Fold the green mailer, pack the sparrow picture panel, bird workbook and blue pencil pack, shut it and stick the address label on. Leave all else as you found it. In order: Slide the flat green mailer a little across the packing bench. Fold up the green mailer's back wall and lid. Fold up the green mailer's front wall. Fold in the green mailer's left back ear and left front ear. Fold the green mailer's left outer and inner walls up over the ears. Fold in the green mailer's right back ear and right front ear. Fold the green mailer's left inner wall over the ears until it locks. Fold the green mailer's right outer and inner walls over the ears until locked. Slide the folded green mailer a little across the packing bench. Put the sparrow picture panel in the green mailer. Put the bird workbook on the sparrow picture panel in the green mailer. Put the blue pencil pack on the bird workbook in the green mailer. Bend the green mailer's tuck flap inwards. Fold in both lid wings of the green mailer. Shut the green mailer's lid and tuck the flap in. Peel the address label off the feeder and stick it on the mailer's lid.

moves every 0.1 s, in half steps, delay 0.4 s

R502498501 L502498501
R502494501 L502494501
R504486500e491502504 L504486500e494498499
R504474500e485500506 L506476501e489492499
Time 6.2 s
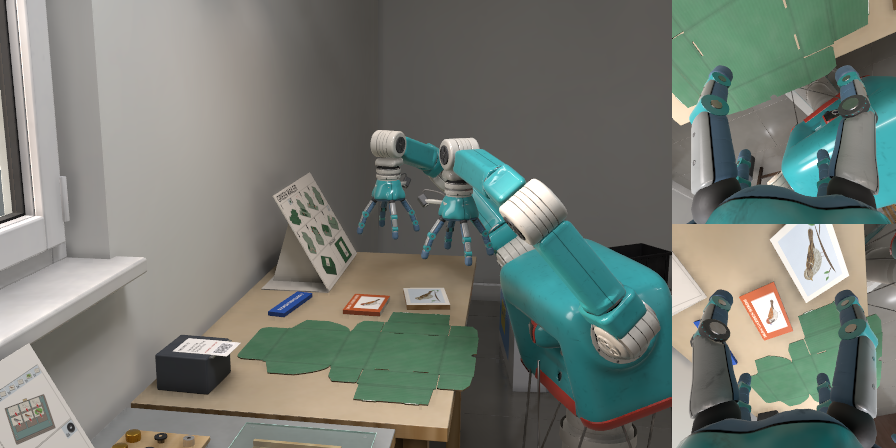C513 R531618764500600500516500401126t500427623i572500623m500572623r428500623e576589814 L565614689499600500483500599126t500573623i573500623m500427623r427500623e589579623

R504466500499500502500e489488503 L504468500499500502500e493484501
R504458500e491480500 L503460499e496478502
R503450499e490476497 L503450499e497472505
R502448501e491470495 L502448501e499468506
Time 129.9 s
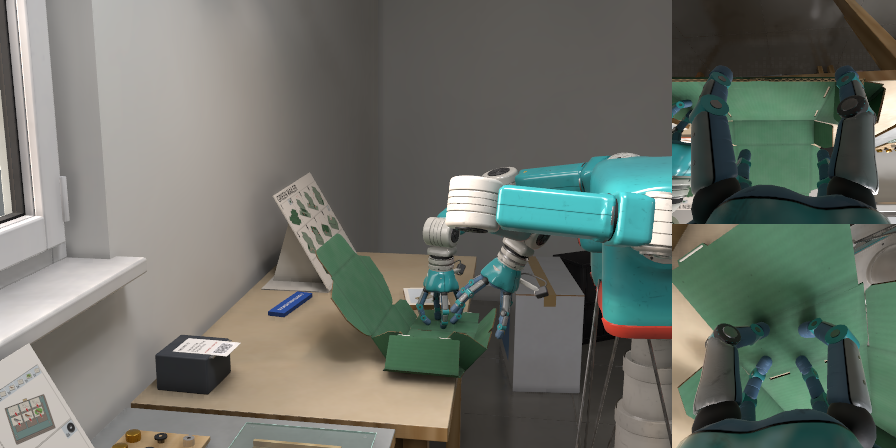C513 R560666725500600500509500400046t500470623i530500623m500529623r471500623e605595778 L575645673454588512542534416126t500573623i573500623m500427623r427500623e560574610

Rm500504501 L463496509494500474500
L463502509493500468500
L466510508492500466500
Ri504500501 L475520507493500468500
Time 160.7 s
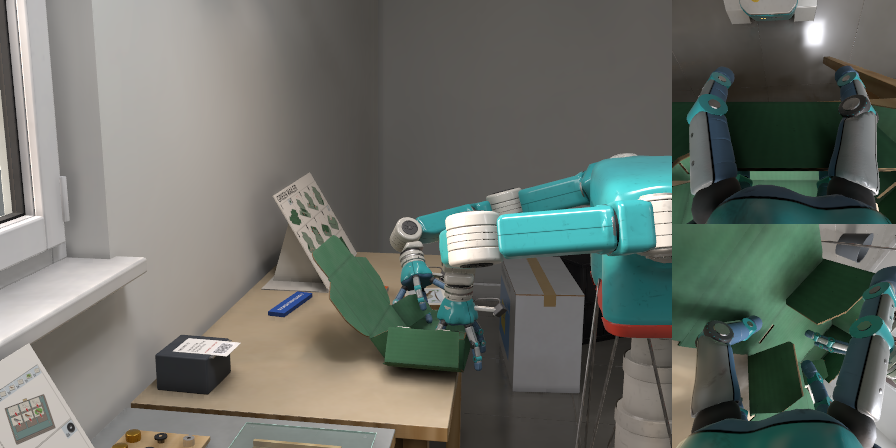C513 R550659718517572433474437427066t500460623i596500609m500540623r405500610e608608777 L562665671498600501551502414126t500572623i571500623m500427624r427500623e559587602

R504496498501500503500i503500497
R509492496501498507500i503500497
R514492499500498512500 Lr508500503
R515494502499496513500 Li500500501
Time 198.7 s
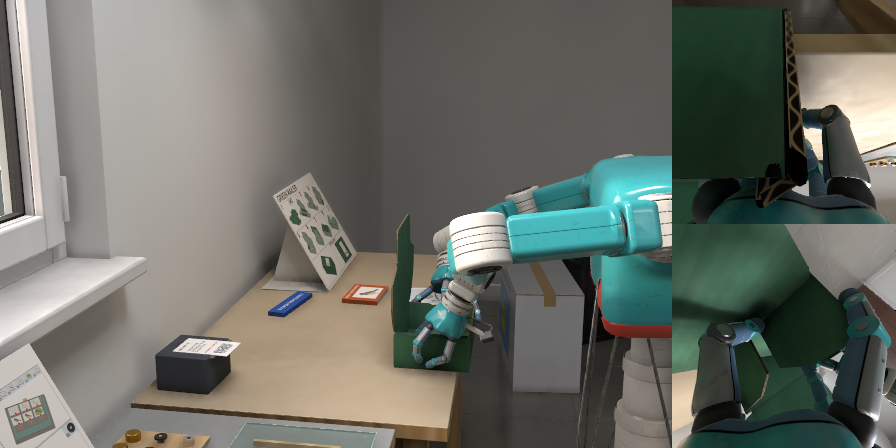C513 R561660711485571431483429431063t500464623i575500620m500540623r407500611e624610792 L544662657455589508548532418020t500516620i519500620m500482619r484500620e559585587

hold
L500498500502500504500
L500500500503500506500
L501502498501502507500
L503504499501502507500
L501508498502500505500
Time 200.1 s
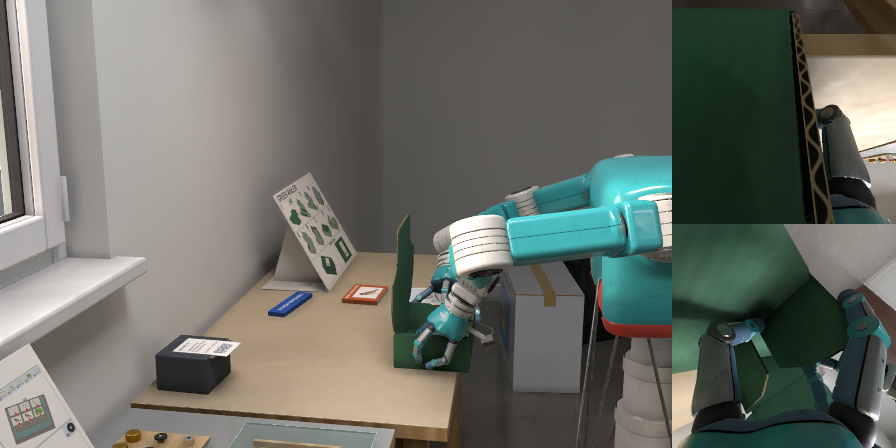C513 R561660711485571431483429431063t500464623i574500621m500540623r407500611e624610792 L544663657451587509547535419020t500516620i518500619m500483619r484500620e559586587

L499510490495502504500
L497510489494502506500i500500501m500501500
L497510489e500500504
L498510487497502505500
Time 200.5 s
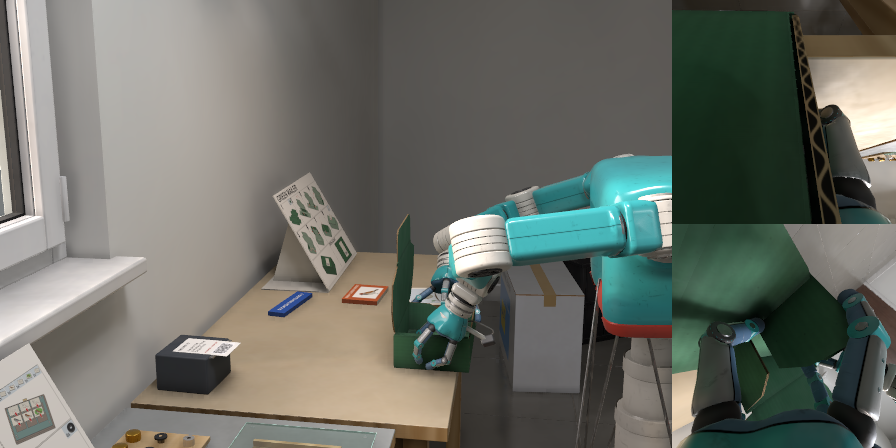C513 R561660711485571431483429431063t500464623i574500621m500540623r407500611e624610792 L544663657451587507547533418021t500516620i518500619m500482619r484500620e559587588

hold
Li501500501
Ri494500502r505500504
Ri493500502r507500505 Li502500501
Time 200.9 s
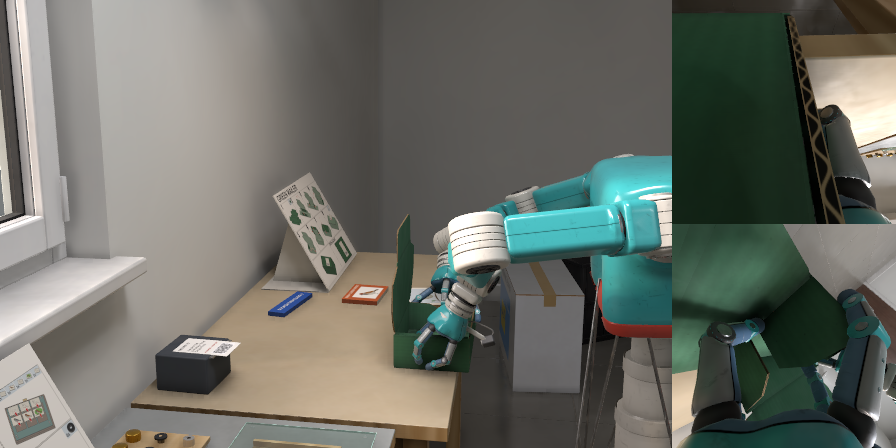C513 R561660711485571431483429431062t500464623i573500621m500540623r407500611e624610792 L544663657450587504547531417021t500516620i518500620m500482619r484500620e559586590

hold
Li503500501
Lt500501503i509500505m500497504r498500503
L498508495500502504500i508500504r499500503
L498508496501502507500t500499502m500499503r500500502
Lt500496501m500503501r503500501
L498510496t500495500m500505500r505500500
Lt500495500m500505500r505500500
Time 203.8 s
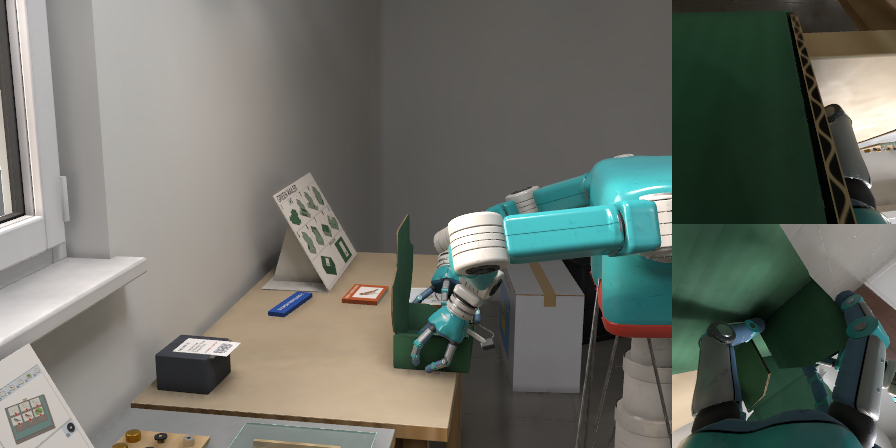C513 R561660711485571431483429431062t500464623i572500621m500540623r409500612e625610792 L544663657447585503545532417029t500520622i517500618m500478623r478500622e559586591

L499512493501502503500t500504502i530500506
Lt500502502i531500506
L501518494i533500506
L499520493t500501502i534500506
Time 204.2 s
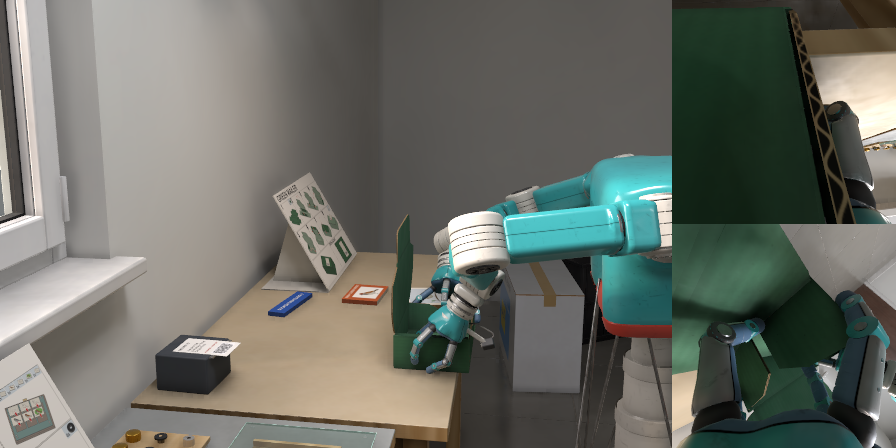C513 R561660711485571431483429431062t500464623i572500621m500540623r409500612e625610792 L543663657446584504545533417034t500525622i520500619m500478623r477500623e559586591

Lt500500501i536500505
Lt500500501i538500505
Lt500500501i540500505
Lt500500501i541500505
Lt500499501i542500504
Lt500499500
Lt500493499i524500506m500503501r505500500
L500516496t500491499i511500504m500504501
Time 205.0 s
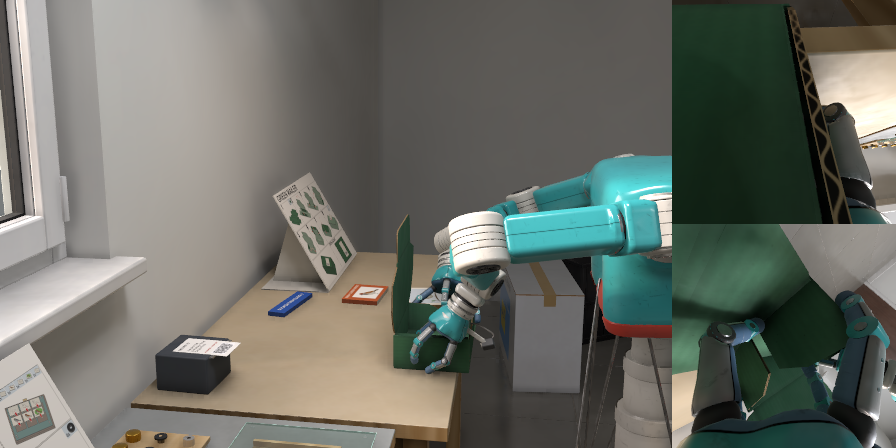C513 R561660711485571431483429431063t500464623i572500621m500540623r409500612e624610792 L543663656444583503545533417033t500524624i522500620m500478623r477500623e559586591

L500512496i507500503m500505500r506500500
L499506497t500494499i507500503m500506499r506500499
L499502497t500494499m500506499r506500499
L499500497t500494500m500501500r506500500
Lt500500499
L501502498502502501500t500498499i503500502m500505498r503500499
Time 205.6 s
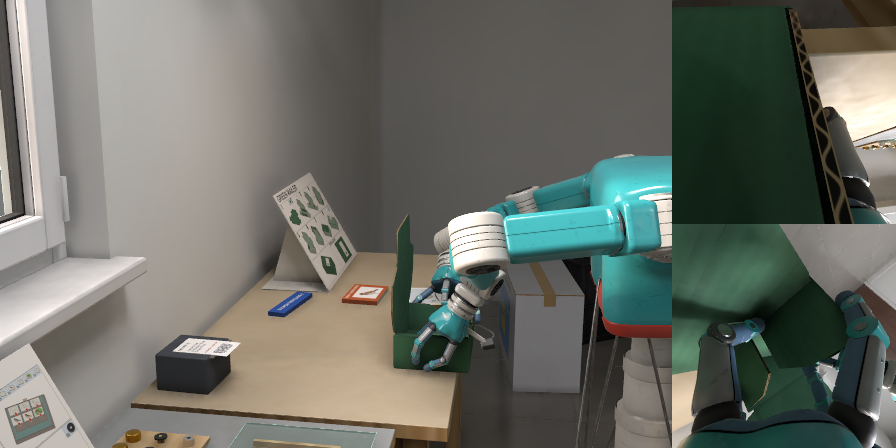C513 R561660711485571431482429431062t500464623i572500621m500540623r409500612e625610792 L543663657445584504545533417022t500516624i520500620m500481624r482500624e559586591

Lt500494496i496500500m500512495r508500495
Lt500489494i491500497m500518491r513500491
Lt500488494i489500496m500517491r515500491
Li492500497m500514493
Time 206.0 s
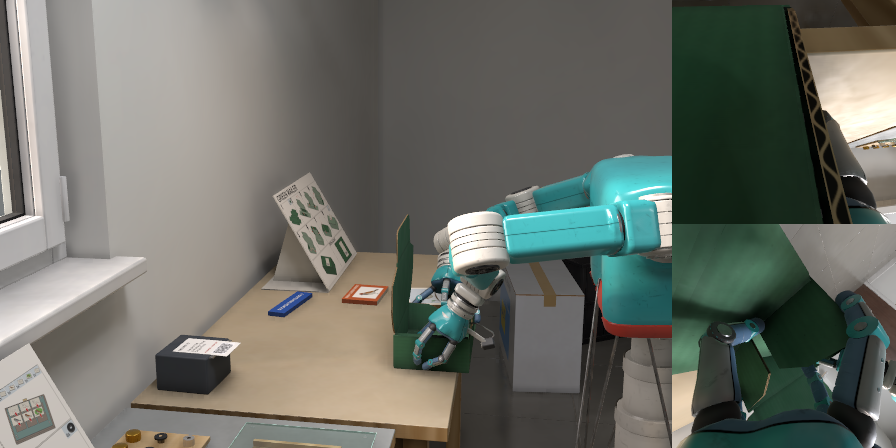C513 R561660711485571431482429431063t500464623i572500621m500540623r409500612e625610792 L543663656445584503545533417017t500512624i521500620m500482624r487500624e559586591

L501500498t500490495i495500498
hold
hold
L501504498502502504500
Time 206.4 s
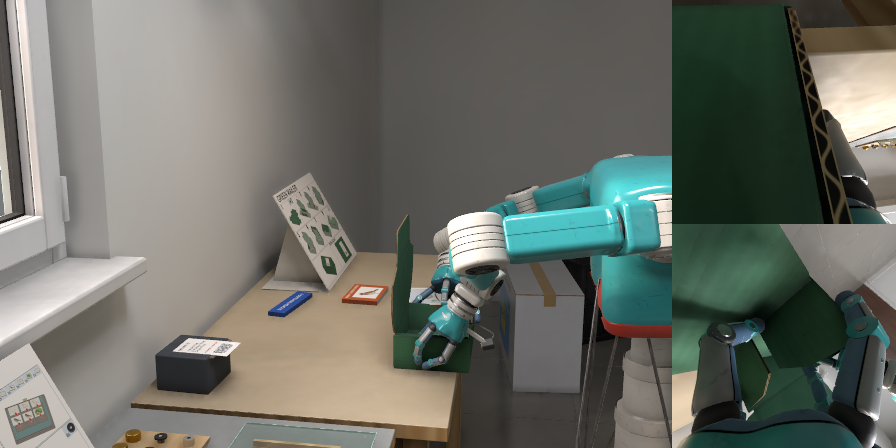C513 R561660711485571431482429431063t500464623i572500621m500540623r409500612e625610792 L543663656445583503545533417011t500510622i516500620m500486622r489500622e559586591

L501506498501504507500
L503510499497504510500
L503512499496502511500
L503514499498502512500
L503516499498504512500
L503516499499502511500i494500497m500515492
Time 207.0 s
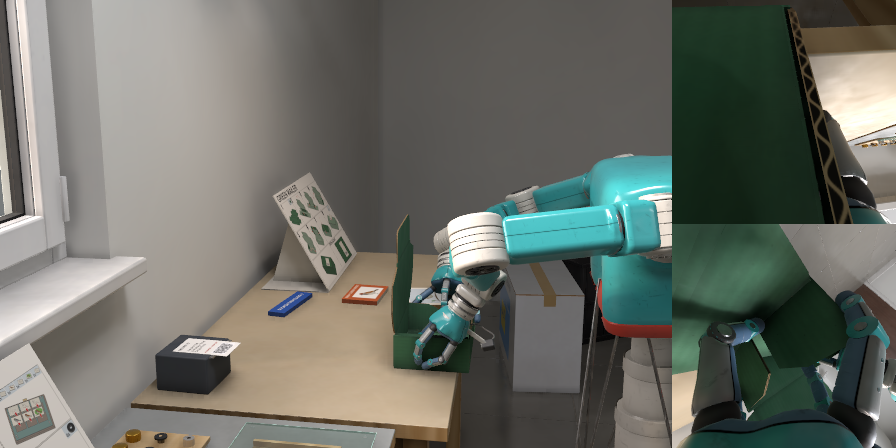C513 R561660711485571431483429431063t500464623i572500621m500540623r409500612e625610792 L543663656443582503544533416011t500510622i516500620m500486622r489500622e559586592

hold
hold
R501496507
R503486515
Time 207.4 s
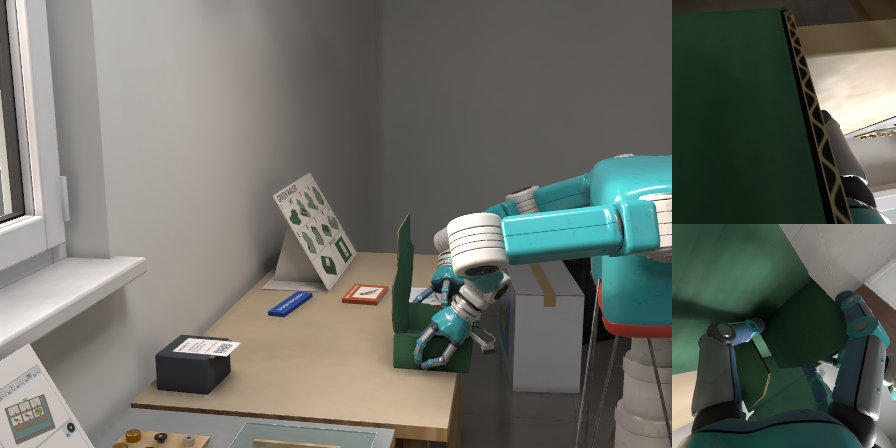C513 R561660711485571431483429431063t500464623i572500621m500540623r409500612e625610792 L543663656439579501541533415011t500510622i516500619m500486622r489500622e559587594

R506470526
R510456535502498501500i494500501r504500503
R519446536511498497500i495500501
R523446532519500495500
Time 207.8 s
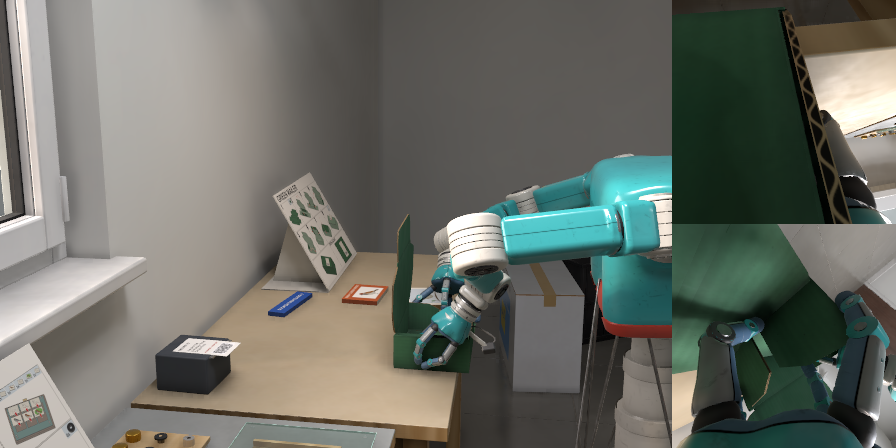C513 R561660712485571431483430431065t500461624i571500621m500540623r411500614e625610792 L543663656439579501541532415010t500510622i516500619m500486622r488500622e559587594

R517464519515500497500r501500500
hold
R500498500
hold
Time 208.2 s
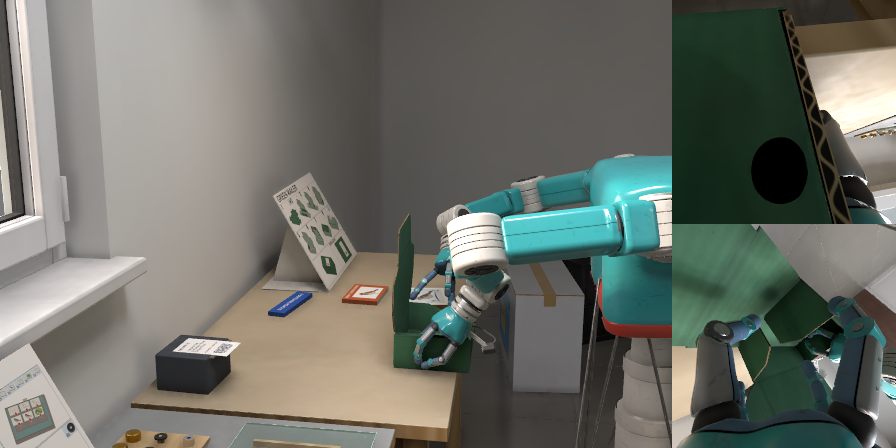C513 R565650719486575435482434427067t500459624i565500623m500540623r415500617e628603797 L543663657439579501541533415010t500510622i516500619m500486622r488500622e559587594

hold
hold
Rt500508499i486500502m500518500r512500506
Rt500521499i480500502m500513501r515500507
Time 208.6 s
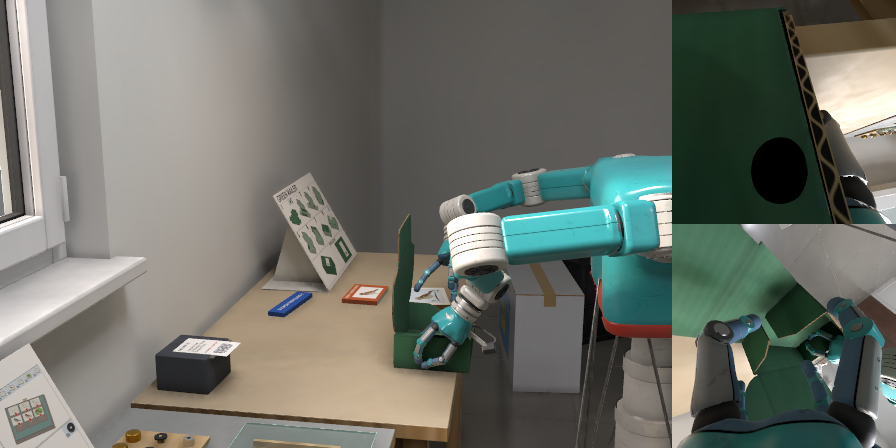C513 R566647721487578439482437424067t500459624i564500623m500540623r416500617e629598799 L543663657439579501541533415010t500510622i516500619m500486622r488500622e559587594

Ri482500502m500512501r519500508
Ri485500501m500508501r520500506
Ri487500501m500507501r520500505
Ri487500501m500507500r520500503
Rt500501500i487500500m500507500r520500501
Ri487500499m500507499r520500500
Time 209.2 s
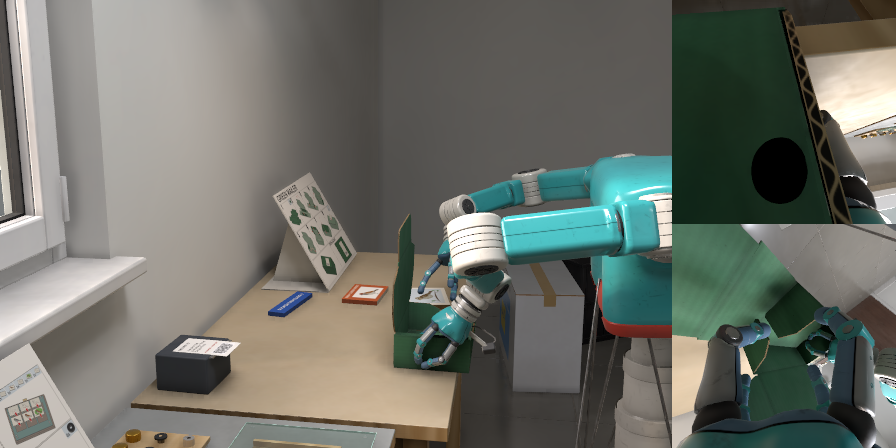C513 R566647721487578439482437424064t500475623i548500625m500552624r429500623e629599799 L543663657439579501541533415010t500510622i516500619m500486622r488500622e559587594

Ri486500499m500507499r520500498
Ri487500498m500507499r519500497
Ri487500498m500506499r517500497
Ri491500498m500505499r515500497
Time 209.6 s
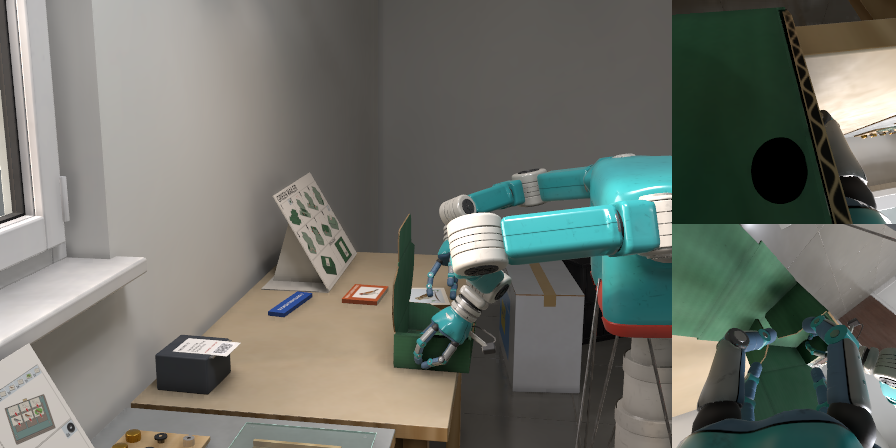C513 R566647721487578439482437424068t500480623i534500626m500561625r453500628e629599799 L543663657439579501541533415010t500510622i516500619m500486622r488500622e559587594

R498496496504502500500m500503499r512500497
R489484480526508499500r508500498
R477472455547516499500
R463474424549520498500e391446417
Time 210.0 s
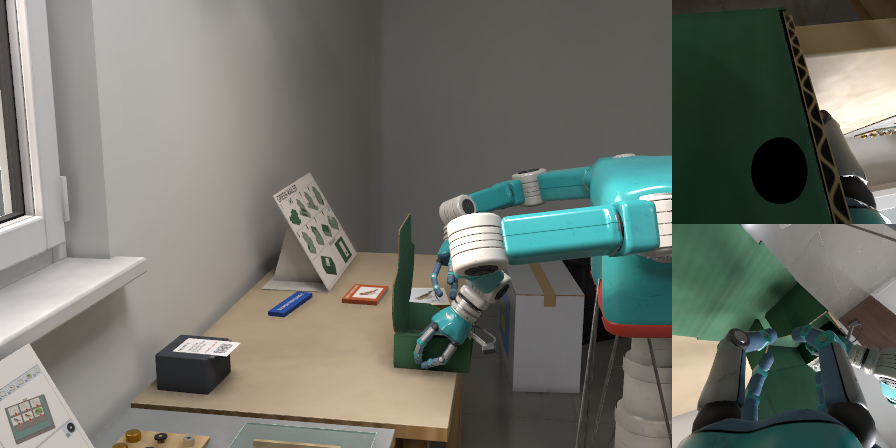C513 R566647721487578439482437424076t500480623i519500625m500569624r475500626e629599799 L543663657439579501541533415010t500510622i516500619m500486622r488500622e559587594

R456482399542518499500e382458384
R454488382538514498500
R455492376533512498500
R461500390522508498500
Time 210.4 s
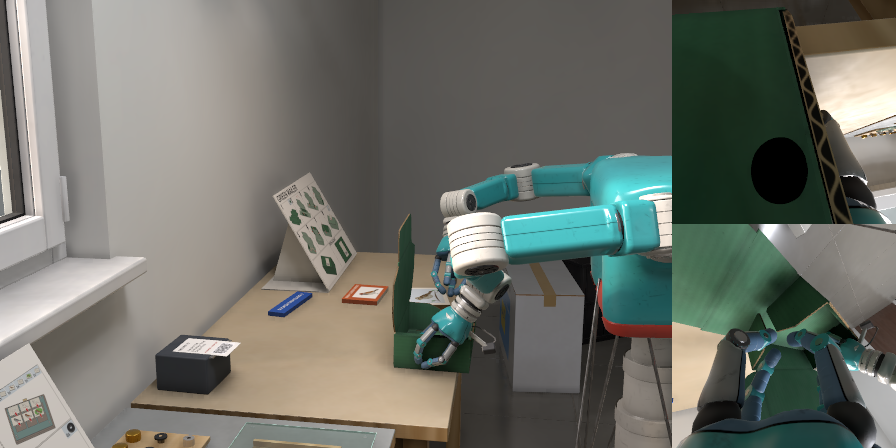C513 R563644716484588455477452415079t500480623i514500623m500572623r486500623e620593794 L543663657439579501541533415011t500510622i516500619m500486622r488500622e559587594

R468510411513504498500
R473520430508500498500
R477524443507500499500
R488516468504500500500
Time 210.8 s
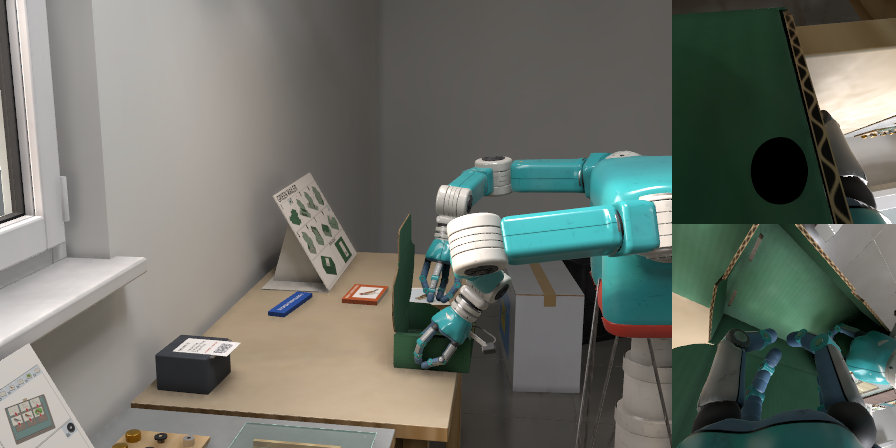C513 R553642693482597484466479408079t500480623i513500623m500572623r487500623e596585765 L543663657439579501541533415011t500510622i516500619m500486622r489500622e559587594

R497504489
hold
hold
R499508502
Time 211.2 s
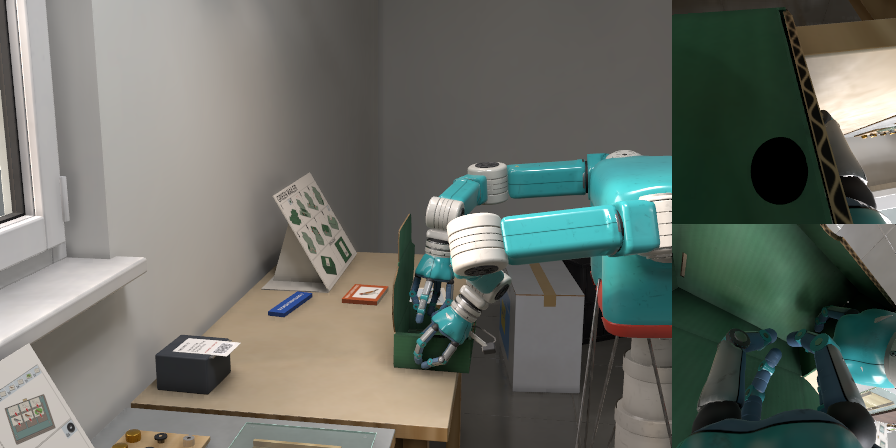C513 R546646676484598493464487408079t500480623i513500623m500572623r487500623e590587743 L543663657439579501541533415011t500510622i516500619m500486622r489500622e559587594

R498516503
R499518502
R499514502
R499510502
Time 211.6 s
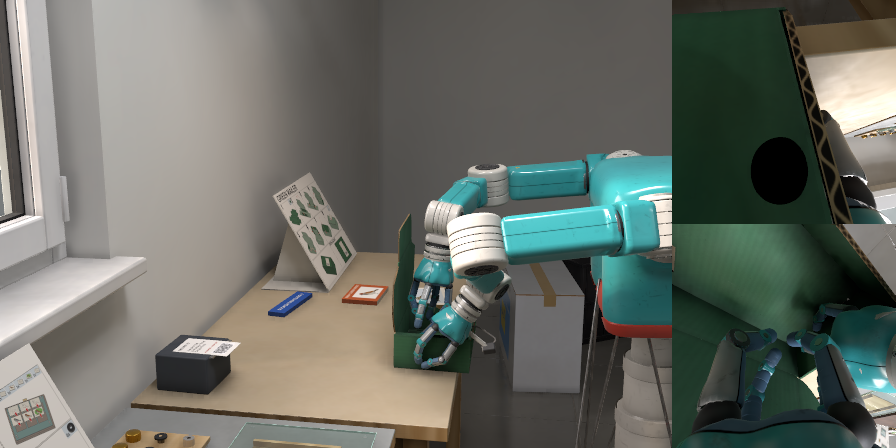C513 R546647675484598493464488407079t500480623i513500623m500572623r487500623e589587741 L543663657439579501541533415011t500510622i516500619m500486622r489500622e559587594

R502510501m500500501
R502510501m500499502
R500510500m500496503
Rm500493504 L503516499500500512500
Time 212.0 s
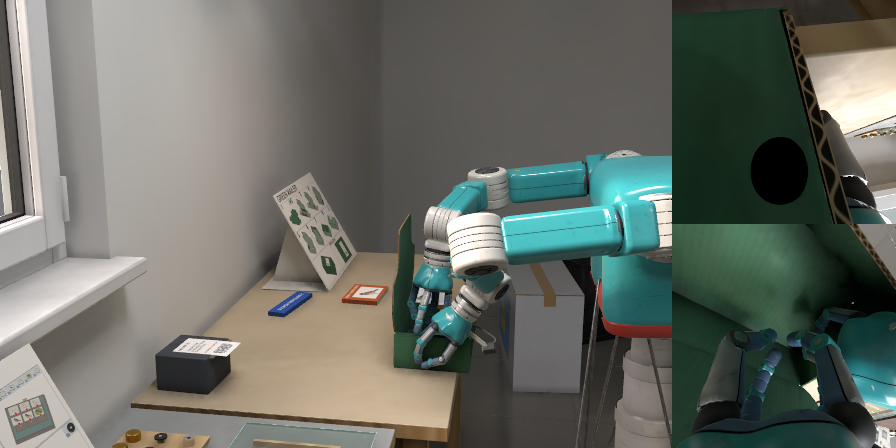C513 R546650675484598493464487407079t500480623i513500623m500573623r487500623e590589742 L543663657439579501541533415011t500510622i516500619m500486622r489500622e559587594

R501508498m500489504
Rm500494502
Rm500500499
R502510501m500502498 Lt500493496i496500498m500511494r510500494
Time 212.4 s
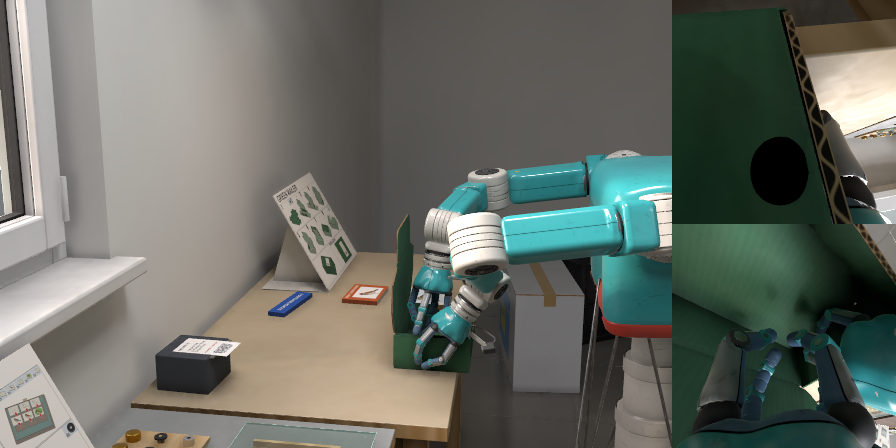C513 R546651676483598492464486408083t500480623i513500623m500576622r487500623e590590742 L543663657440580501541532415010t500510622i516500619m500486622r488500622e559587594

R502510501 L503512499t500498498i498500499m500504498r504500498
R502510501m500496501 L503506499t500501500i501500500m500499500r499500500
R501508503m500490503 L503502499t500502500i502500500m500498500r498500500
L503498499t500503500i503500500m500497500r497500500
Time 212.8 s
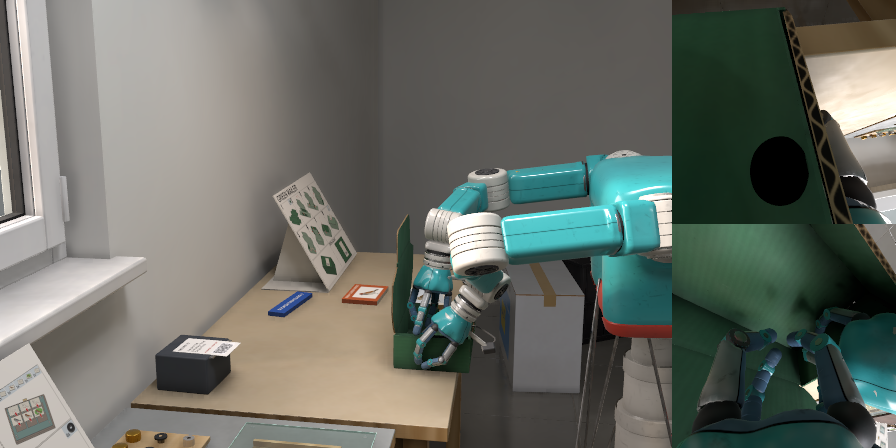C513 R546651675482598491464485408082t500480623i513500623m500575622r487500623e590590743 L543663657439580501541532415010t500510622i516500619m500486622r488500622e559587594

R503506502 L503498499t500504500i504500500m500496500r496500500
L503496499t500508500i509500502m500494500r492500500
L503494499i511500503m500494500
L503494499t500505501i512500504m500496501r495500501
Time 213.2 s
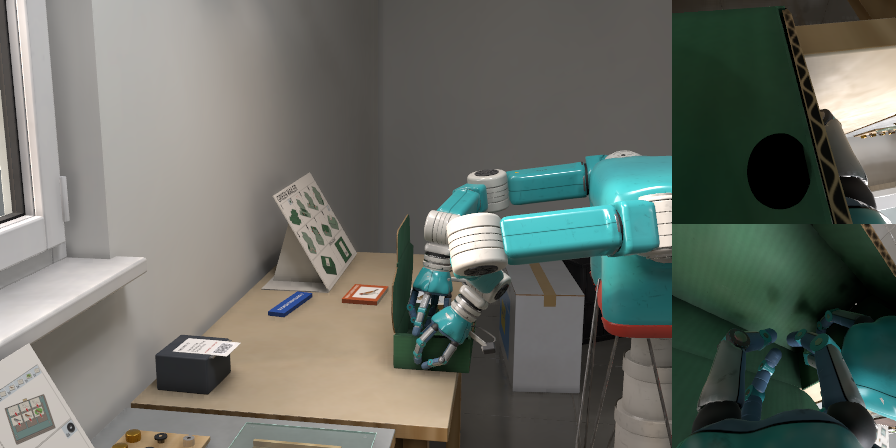C513 R545652676483598491465486408085t500480623i513500623m500579619r487500623e590590742 L543663656439579501541533415014t500512623i518500620m500485623r487500622e559587594

L503494499i512500504m500499501
L503494499i512500503
Lt500501500i512500503m500501500
Li511500502
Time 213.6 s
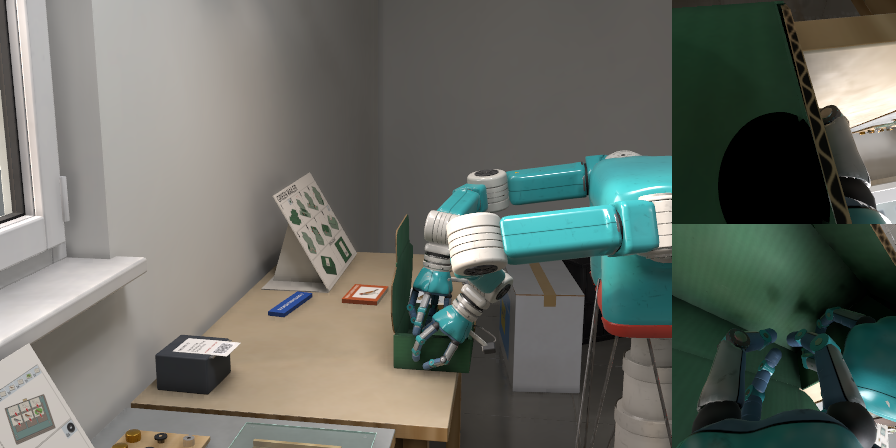C513 R546652675483598491465486408085t500480623i513500623m500578619r487500623e590590742 L543662656437577501540534415026t500519622i524500621m500479623r481500622e559587594

Li511500502
hold
Li511500502
R502500504
